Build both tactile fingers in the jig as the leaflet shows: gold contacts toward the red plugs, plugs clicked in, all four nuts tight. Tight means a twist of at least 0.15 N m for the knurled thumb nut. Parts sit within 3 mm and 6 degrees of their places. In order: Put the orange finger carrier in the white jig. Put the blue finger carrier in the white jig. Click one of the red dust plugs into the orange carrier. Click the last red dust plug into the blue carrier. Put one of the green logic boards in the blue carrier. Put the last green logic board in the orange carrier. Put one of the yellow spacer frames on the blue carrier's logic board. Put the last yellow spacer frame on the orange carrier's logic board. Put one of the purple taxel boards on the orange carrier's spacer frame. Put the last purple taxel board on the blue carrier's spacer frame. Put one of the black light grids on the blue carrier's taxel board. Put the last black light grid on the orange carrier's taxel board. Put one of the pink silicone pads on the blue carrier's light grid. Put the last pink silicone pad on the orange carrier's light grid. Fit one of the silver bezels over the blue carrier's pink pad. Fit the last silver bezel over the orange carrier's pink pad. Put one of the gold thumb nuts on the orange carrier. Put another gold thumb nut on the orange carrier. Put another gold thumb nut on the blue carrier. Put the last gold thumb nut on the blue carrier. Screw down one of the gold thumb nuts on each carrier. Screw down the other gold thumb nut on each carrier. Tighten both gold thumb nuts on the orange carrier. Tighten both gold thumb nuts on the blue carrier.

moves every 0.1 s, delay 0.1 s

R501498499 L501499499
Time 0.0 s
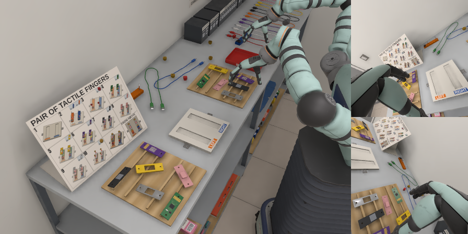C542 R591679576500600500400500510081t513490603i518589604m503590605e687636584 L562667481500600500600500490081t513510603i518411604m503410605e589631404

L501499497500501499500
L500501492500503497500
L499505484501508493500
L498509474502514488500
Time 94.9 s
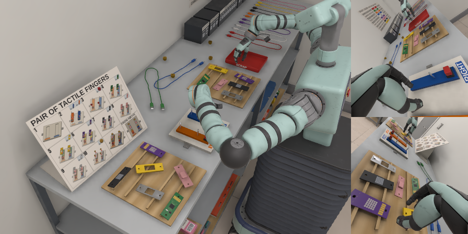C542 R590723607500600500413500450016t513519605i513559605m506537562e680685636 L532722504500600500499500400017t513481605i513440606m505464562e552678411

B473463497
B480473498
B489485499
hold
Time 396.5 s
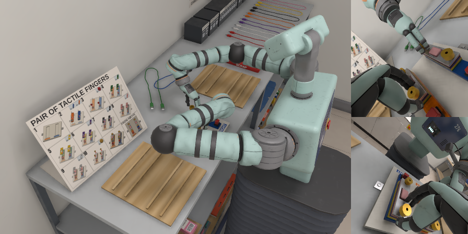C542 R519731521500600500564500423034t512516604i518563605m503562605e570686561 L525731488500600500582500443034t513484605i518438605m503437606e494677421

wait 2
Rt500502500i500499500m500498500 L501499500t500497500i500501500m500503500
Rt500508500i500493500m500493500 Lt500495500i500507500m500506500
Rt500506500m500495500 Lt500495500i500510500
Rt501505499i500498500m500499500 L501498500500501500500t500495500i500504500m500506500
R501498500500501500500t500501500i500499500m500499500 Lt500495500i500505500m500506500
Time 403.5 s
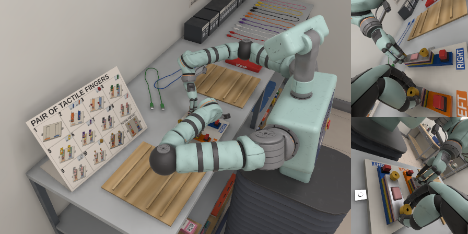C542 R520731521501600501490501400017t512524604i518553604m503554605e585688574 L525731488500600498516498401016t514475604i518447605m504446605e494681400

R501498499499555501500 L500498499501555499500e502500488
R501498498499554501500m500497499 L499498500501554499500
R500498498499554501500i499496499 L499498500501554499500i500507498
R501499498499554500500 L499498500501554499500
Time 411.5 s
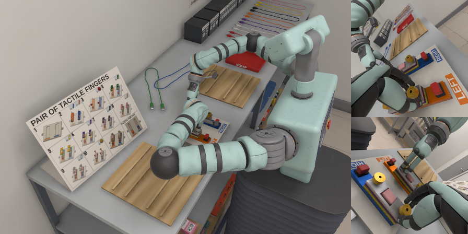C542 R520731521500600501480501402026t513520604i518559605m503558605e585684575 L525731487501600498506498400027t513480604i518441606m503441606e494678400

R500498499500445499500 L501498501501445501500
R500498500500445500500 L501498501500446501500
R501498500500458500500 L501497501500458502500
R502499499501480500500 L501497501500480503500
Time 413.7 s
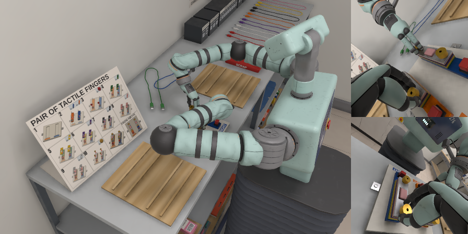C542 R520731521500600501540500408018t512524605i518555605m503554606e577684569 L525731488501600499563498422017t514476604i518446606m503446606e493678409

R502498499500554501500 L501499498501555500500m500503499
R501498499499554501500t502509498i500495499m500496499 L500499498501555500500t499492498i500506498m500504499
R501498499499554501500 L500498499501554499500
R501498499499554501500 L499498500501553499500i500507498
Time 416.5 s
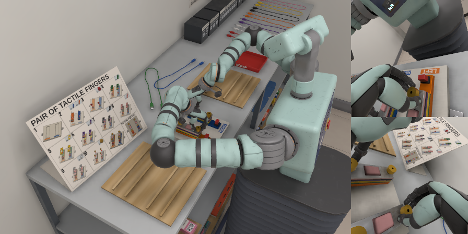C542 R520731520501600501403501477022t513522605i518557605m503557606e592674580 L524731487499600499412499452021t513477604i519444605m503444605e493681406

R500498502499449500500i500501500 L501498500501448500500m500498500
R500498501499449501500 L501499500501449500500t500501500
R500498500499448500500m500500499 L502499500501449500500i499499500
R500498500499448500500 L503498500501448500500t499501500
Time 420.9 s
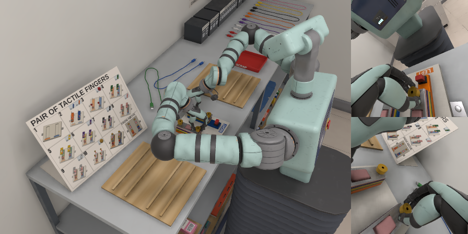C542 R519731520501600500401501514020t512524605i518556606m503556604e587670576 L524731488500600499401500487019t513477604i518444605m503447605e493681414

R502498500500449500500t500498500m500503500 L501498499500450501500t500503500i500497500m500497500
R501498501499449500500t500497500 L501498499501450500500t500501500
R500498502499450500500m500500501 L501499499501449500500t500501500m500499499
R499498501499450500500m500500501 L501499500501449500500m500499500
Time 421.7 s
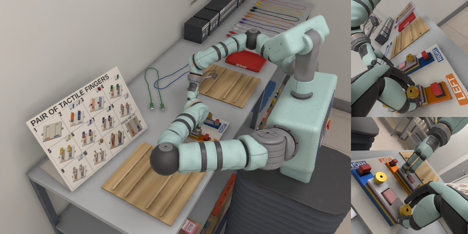C542 R520731521500600501482501402026t512520605i518559606m503558605e584681575 L525731487500600498508498400026t512479604i518441605m503442605e494674401

R501499500500445499500 L501497501501445501500
R501498499500446499500 L501497501501445501500
R500498499500460500500 L501497501501460502500
R501498500501482500500 L501497501500482502500m501500500
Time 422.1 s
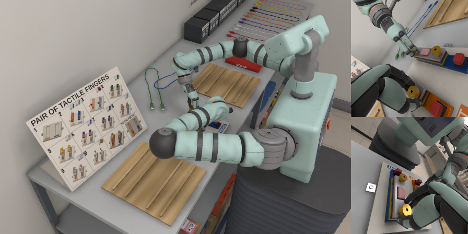C542 R519731521500600499558499418026t512520605i518559606m503559605e570682562 L525731488502600500577499436026t512480604i518441605m503441605e494671420

hold
hold
hold
hold
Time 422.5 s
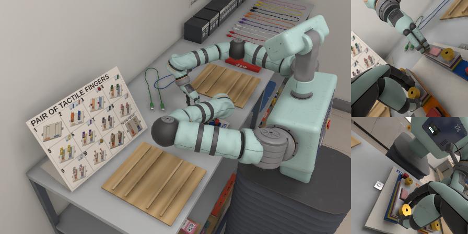C542 R520731521500600500565500424026t512520605i518559606m503559605e570681561 L525731488500600500582500443026t512480604i518441605m504441605e494670422

L501499500
R501499500 L501500500
hold
L502499500
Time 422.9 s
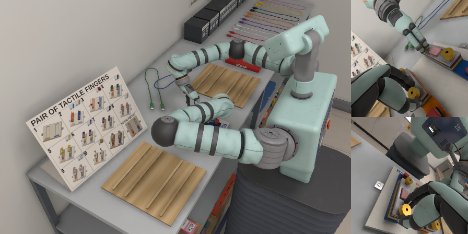C542 R519731521500600500564500424026t512520605i518559606m503559605e570681561 L524731488500600500582500443026t512480604i518441605m504441605e494670422

hold
L501498500
Rt500504500i500495500m500497500 Lt500497500i500504500m500503500
Rt500506500i500494500m500495500 L501499500500501500500t500495500i500506500m500505500
R501499500500501500500i500494500m500495500 L501499500500502500500m500505500
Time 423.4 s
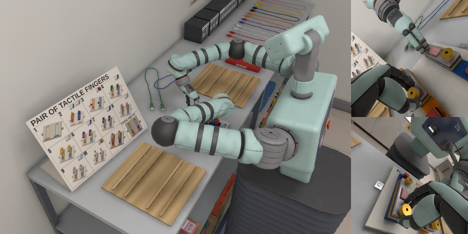C542 R519731521500600500564500423023t512522605i518557606m503557605e570681561 L525731488500600500582500443024t513479604i518443606m504443605e494670422

R501499499500503500500t500502499i500497499m500499499 L501498499500503500500t500499500i500501500m499500500
R502499499500509500500t501506498i500496498m500500499 L501498499500509501500t501496499i500502499m500500499
R502499500500528500500t501509497i500494498m500499499e517501518 L501499499500528500500t501492498i499505498m500501499e497512468
R502499500500546500500 L501499499500546499500t501491498
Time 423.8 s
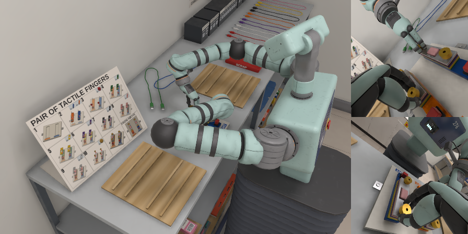C542 R520731521500600500554500416018t512524604i518554605m503554604e573682565 L525731488500600499574500433019t513477604i518446605m503445605e493672415

R502498499500553500500 L501499498500553500500t500491498i500506499m500503500
R502498498500554501500t503508498 L501499497500554500500
R502498498499553501500 L500499498501554499500t497493498m500503499
R501499499499552501500e527480517 L499499499501553499500i499506498
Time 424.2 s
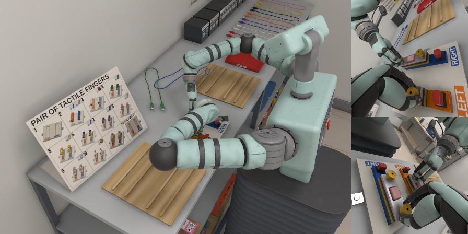C542 R520731521500600501478502402016t511525604i518553605m503554604e588680577 L525731488499600497504498400015t515474604i518447605m503445605e494673399

R501499498500551501500 L498498500501551499500i499506498m500504498
R501498498500550500500 L498498500501549499500
R501498498499549500500 L499498500501549499500
R501499497499549501500 L499498500500550499500
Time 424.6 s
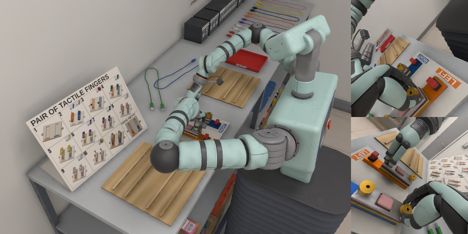C542 R520731521502600501417502445016t511525604i518554605m503554605e592668579 L525731487499600499434499425015t515474604i518447605m503446605e493676403

R500499497500551501500t505508498i499494498m500498499 L499498501500551499500
R499498498500553501500 L500498501500553499500
R499498498500540502500 L500498501500540500500t496494498
R500498498501518502500 L500498501500518500500
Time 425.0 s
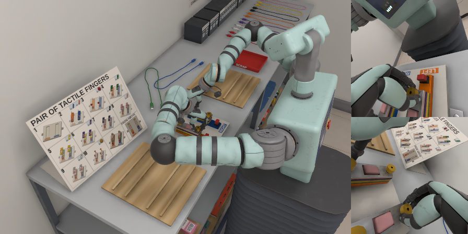C542 R519731520501600499401501516016t512525604i518554605m503554604e584667574 L524731488500600500400500491015t515474604i518447605m503446605e493680418

hold
hold
R501498500t502505499i500495499m500499500 L501499500t497496499i500504499m500503499
R501498500500498499500t501502500i500499500m500499500 L501499499500499500500t499499500i500501500m500501500
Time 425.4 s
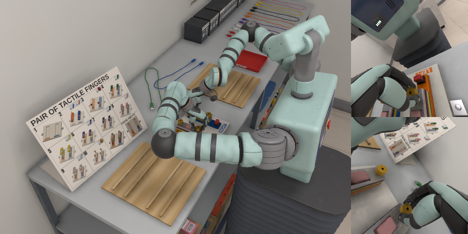C542 R519731520500600500403500525016t513525604i518554605m503553604e583666573 L524731488500600500400500499015t514474604i518447605m503445605e494680419

R501499500500497499500t500499500i500501500m500501500 L501499499500497500500t500501500i500499500m500499500
R501499500500493500500t500499500i500501500m500502500 L501498500499492500500t500501500i500499500m500499500
R501499500500475500500t500498500i500502500m500503500 L501498500499474501500t500502500i500498500m500498500
R502499500500456500500t500498500i500502500 L501499500500456501500t500503500i500498500m500498500e499495466
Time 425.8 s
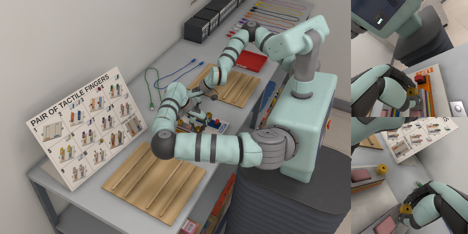C542 R519731520501600500401501513020t512523604i518555605m503555604e587667576 L524731488500600499401500487019t514475604i518445606m503444605e493680414

R502499500500450500500 L502498499501451500500i499498500
R502498500500451500500i500502500m500501500 L502498499501452500500
R500498501499452500500t500498500m500502500e503513503 L501499499501451500500i500498500
R499498501499452500500m500502501e496529500 L501499500500451500500t500501500
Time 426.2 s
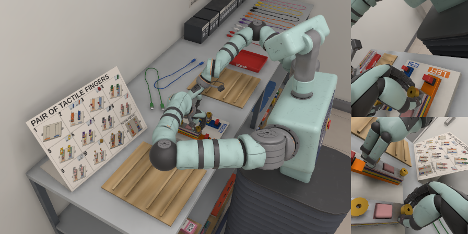C542 R520731520501600502417502444023t512522604i518558605m503557604e592670579 L524731487499600499435498424023t514478604i517443606m503442605e494674401

R500499501499451500500 L502498500500451500500
R501499500498450500500 L503498500501451500500
R501498499499449500500 L503498500501450500500t499501501
R501498499500448499500 L501498501501448501500t499502501
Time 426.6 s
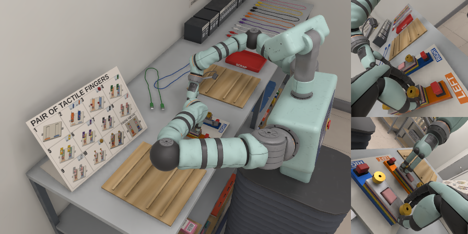C542 R520731521500600500478500402026t512520604i518558605m503559605e585681575 L525732487500600498503498400024t514478604i518441606m503442605e494671401

R501499500500447499500 L500498501501446502500t499501500
R501499500500446499500 L501498501501445501500
R501498500501454500500 L502498501501454502500
R501498500501475500500 L501498501500476502500
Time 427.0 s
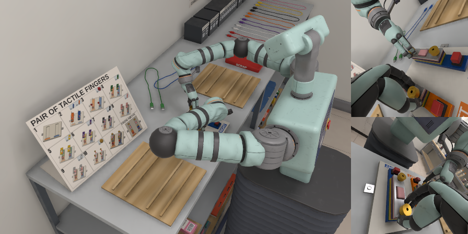C542 R519731521500600499554499416026t512520604i518558605m503559605e571682563 L525731488502600500574499433026t513480604i518441606m503442605e494668420

L501497500499493502500
R501499499
hold
Rt501504500i500495500m500495500 Lt500496500i500506500m501505500
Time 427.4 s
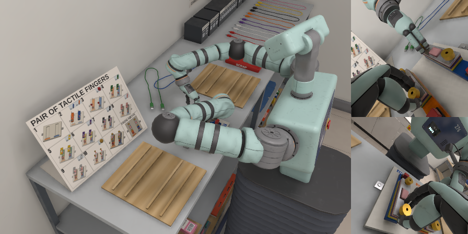C542 R519731521500600500565500424026t512520604i518558605m503559605e569682561 L525731488499600500582500443026t513480604i518441606m503442605e494667423

R501499500501501500500 L501500500500501500500
R502499499501502500500i500494500m500495500 L502499500500502500500t500496500m500505500
R502498499500504500500t500504501i500499500m500497500 L502499499500503500500t500501500m500501500
R502498500500512500500t500501500i500497499m500499500e506499507 L501499499500512500500t500497499i500504498m500501499
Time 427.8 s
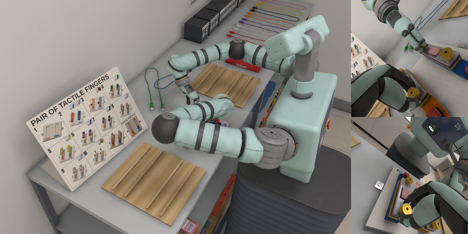C542 R519731521500600501563500422018t513523604i518555606m503554605e570682562 L525731488500600500581500441019t513477604i518446606m503446606e494668422

R502499500500531501500t501506498i499495498m500499499 L501499499500532499500t501493498i499507497m500502498
R502499499500548501500 L501499498499548499500t501491498m500502499
R502498499500554500500t502507498m500498499 L501498498500554500500t500492498i500505499
R502498499499554500500t502508498i500495499e534492526 L501499498501554500500
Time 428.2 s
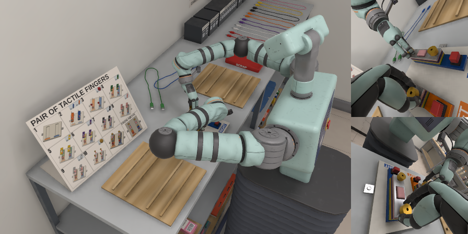C542 R520732521500600502515501401017t512524604i518553605m503553605e582682573 L525731488500600498540498408016t514475604i517447605m503447605e493673404

R501498498499552501500 L500499498501552499500m500502499
R501498499500550501500t502509498i500494499m500497499 L499498499501550499500t498494499i499507498
R501498499500549501500 L499498500501549499500
R501498498500549501500 L499498500501549499500
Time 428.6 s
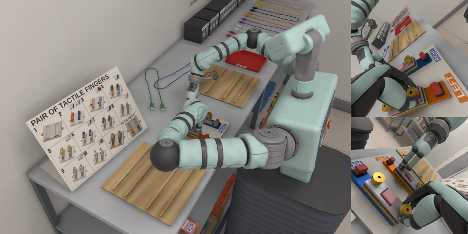C542 R520732521501600502441502419016t512524604i518553605m503553605e592673579 L525731488499600498464498407016t514475604i518447605m503446605e494671400

R501498497499549501500 L499498500500550499500
R501498497499550501500 L499498500500550499500
R500498498500551501500 L500498500500551499500
R499498498500553501500t505508498 L500498500500552499500
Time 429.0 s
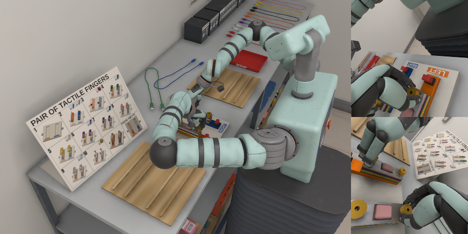C542 R520732520502600500402502481016t511525604i518553606m503553605e589667577 L524731487499600500410499456016t514475604i517447605m503446605e493678411

R500498498500538502500 L500498501500538500500
R500498498501516502500 L501498501500517500500
L501498500
R501498499
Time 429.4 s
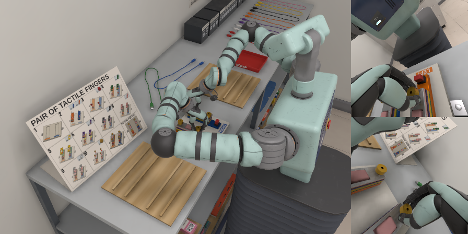C542 R519731520500600500403500525016t512525604i518553606m503552605e583666573 L524731488500600500400500500016t514475604i517447605m503446605e494679419

Rt502506499i499495499m501498500 Lt498495498i500506498
Rt501503500i500498500m500499500 Lt499498499i500503499m500501499
R501498499500499500500t500499500i500500499m499500500 L501498499499498501500t500501500i500499500m500499500
R501499500500497499500i500501500m500501500 L501499499499497501500m500499500
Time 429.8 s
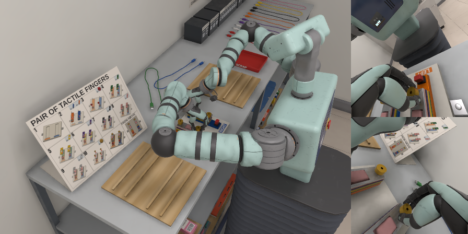C542 R519731520500600500403500525017t513524604i518554606m503553605e583666573 L524731488500600500400500499017t514475604i518446605m503446605e494679419

R501499500500495500500t500498500i500502500m500502500 L501498499500495500500t500502500i500498500m500498500
R501499499500481500500t500498500i500502500m500503500 L501498499500480500500t500502500i500498500m500498500
R502499499500461499500t500497500i500503500m500504500 L501499499500460500500t500503500i500497500m500497500e498495468
R503499500500451499500 L502499499501452500500m500499500
